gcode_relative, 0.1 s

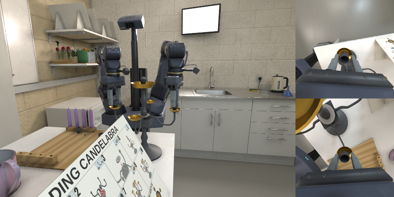R 530 31 1151, 0 0 -100, 92 -40 0, 38. L 544 315 1154, 0 0 -100, 97 -26 0, 39. Base. Camera 1299 324 1330, -97 -16 -20, -17 99 -1

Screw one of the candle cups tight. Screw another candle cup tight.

T1 G91 G1 X0.0 Y0.0 Z0.0 A0.0 B0.0 C9.8 S38.2
T2 G91 G1 X0.0 Y0.0 Z0.0 A0.0 B0.0 C11.2 S38.7
